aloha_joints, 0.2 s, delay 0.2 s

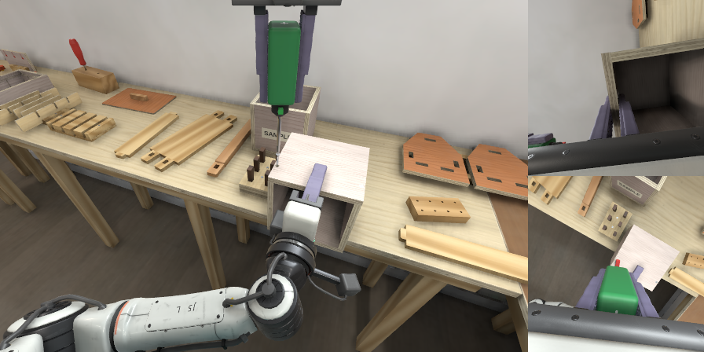R joints 120 1 -101 47 119 -103 47, 532 -26 322, 1 0 -100, 0 -100 0, 42. L joints 39 11 -79 109 -43 -67 -15, 514 -106 163, 94 -35 0, 0 0 -100, 12. Torso joints 372. Base. Head 0 43. Camera 152 0 496, 73 0 -68, 0 -100 0
[0.678, 0.188, -1.379, 1.909, -0.749, -1.175, -0.254, 0.09, 2.103, 0.014, -1.757, 0.823, 2.075, -1.799, 0.822, 0.33, 0.372, 0.000, 0.000, 0.000, 0.001, 0.751]

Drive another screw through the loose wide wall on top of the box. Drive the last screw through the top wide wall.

[0.678, 0.189, -1.378, 1.905, -0.728, -1.176, -0.262, 0.00, 2.072, 0.042, -1.759, 0.886, 2.057, -1.756, 0.848, 0.25, 0.372, 0.000, 0.000, 0.000, 0.003, 0.751]
